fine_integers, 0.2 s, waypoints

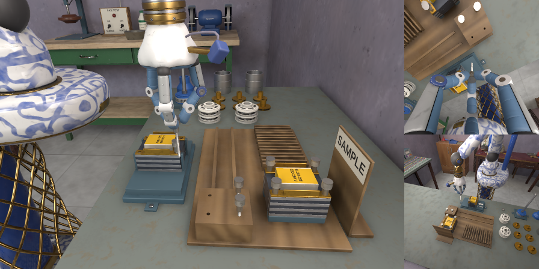R 456 -181 175, 0 1 -100, -88 -47 -1, 11, tips 0 -13 145, 12 6 145, -12 7 146. Base. Camera 541 -579 355, -9 88 -47, 100 8 -3
45585,-18051,17493,-26848,16133,1,1104,0,-1316,14547,1208,646,14548,-1164,724,14555,0,0,0

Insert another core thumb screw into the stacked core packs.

42497,-13863,17571,-28615,12741,20,0,0,-585,14203,312,174,14093,-358,207,14138,-6,-14,0
